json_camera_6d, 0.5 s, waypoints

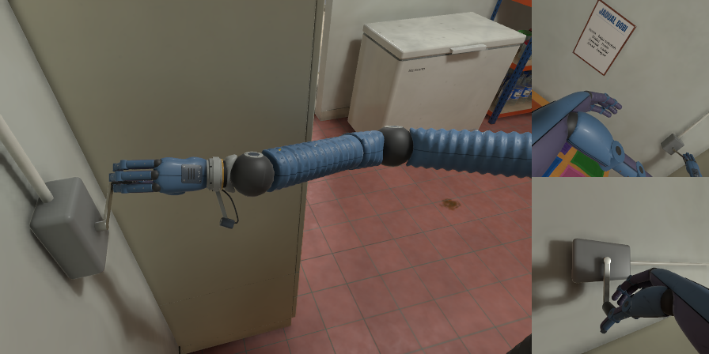R -260 13 645, -91 4 40, -41 -5 -91, 39, tips 15 14 144, 23 68 142, 6 69 143, -10 68 137. L 332 204 102, -73 -29 61, 66 -54 53, 116, tips 15 27 139, 23 -111 142, 6 -111 142, -11 -111 137. Camera 1662, -2 -74 -68
{"right": {"position": [-0.260, 0.013, 0.645], "rotation": [0.015, 0.998, -0.067, -0.405, -0.055, -0.912], "gripper": 0.039, "thumb": [0.015, 0.014, 0.144], "index": [0.023, 0.068, 0.142], "middle": [0.006, 0.069, 0.143], "ring": [-0.010, 0.068, 0.137]}, "left": {"position": [0.332, 0.204, 0.102], "rotation": [-0.179, -0.788, -0.589, 0.656, -0.542, 0.525], "gripper": 0.116, "thumb": [0.015, 0.027, 0.139], "index": [0.023, -0.111, 0.142], "middle": [0.006, -0.111, 0.142], "ring": [-0.011, -0.111, 0.137]}}

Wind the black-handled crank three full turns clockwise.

{"right": {"position": [-0.260, 0.011, 0.648], "rotation": [-0.022, 0.383, -0.924, -0.388, -0.855, -0.345], "gripper": 0.039, "thumb": [0.015, 0.014, 0.144], "index": [0.023, 0.068, 0.143], "middle": [0.006, 0.068, 0.143], "ring": [-0.010, 0.068, 0.137]}, "left": {"position": [0.332, 0.204, 0.102], "rotation": [-0.178, -0.787, -0.590, 0.656, -0.542, 0.525], "gripper": 0.116, "thumb": [0.015, 0.027, 0.139], "index": [0.023, -0.111, 0.142], "middle": [0.006, -0.111, 0.142], "ring": [-0.011, -0.111, 0.137]}}
